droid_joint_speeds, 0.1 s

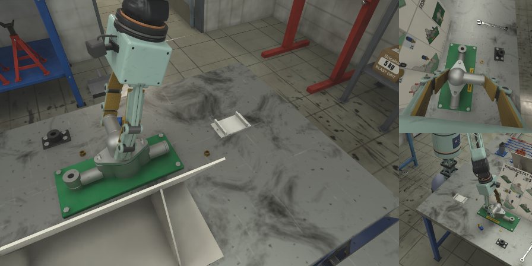R joints 38 57 77 28 31 -61, 894 -582 101, 38 0 -92, 0 -100 0, 104. Torso joints 228. Camera 923 -140 538, -33 -60 -73, -88 47 2

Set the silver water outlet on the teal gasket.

[0.00, 0.00, 0.00, 0.00, 0.00, 0.00, 0.31, 0.000]
